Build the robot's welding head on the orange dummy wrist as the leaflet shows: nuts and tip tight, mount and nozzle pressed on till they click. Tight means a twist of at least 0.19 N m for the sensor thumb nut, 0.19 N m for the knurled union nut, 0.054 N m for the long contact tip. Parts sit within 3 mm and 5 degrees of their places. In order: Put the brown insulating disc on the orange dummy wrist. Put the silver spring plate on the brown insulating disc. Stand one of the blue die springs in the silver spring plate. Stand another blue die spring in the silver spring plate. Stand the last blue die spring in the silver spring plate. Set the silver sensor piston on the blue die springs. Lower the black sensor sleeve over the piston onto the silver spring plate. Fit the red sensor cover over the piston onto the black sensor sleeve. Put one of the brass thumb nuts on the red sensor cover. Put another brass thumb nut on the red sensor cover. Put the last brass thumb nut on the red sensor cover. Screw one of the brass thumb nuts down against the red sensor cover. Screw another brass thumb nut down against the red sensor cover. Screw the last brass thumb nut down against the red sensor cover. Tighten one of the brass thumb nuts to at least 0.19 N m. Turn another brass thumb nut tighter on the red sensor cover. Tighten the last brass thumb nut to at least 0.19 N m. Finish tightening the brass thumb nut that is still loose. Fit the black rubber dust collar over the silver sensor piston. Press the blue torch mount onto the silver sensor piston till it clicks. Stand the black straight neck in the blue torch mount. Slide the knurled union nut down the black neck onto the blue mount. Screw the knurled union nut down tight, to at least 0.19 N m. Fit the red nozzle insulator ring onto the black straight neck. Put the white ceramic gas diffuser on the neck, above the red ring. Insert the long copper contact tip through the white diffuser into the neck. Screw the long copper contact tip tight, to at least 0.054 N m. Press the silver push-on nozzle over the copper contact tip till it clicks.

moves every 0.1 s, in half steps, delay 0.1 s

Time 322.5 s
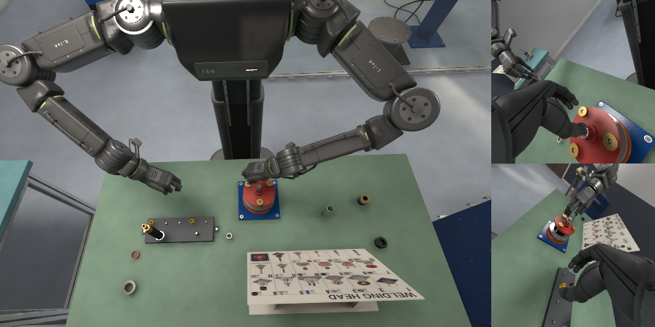C563 R434683326500600500597500476037t512515605i520564605m505564606r491534555l482533550e363603371 L506691335500600499596499472033t513484604i520438605m506437605r492466556l482467550e590611341

L569508504501572502500
L548528503503552500500
L528542502
L513536502
L504522502
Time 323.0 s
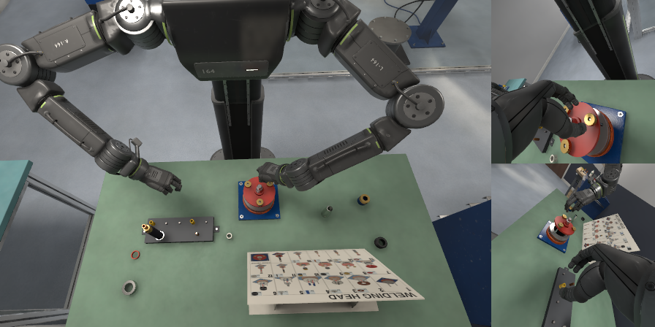C563 R434683326500600500597500476037t512515605i520564605m505564606r491534555l482533550e363603371 L517694335500600500579500439033t513484604i520438605m506437605r492466556l482467550e592610342

L501510502500502500500
hold
hold
hold
L501520504
L500538506e485520495
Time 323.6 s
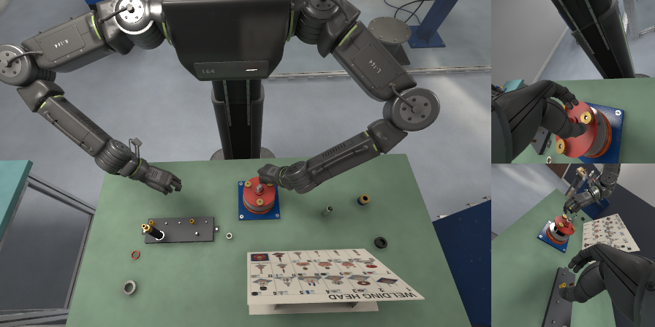C563 R434683326500600500597500476037t512515605i520564605m505564606r491534555l482533550e363603371 L517696335500600500578500437033t513484604i520438605m506437605r492466556l482467550e591612342

L500550506e482526494
L501548502
L513534491
L525518483
L524506482500508500500
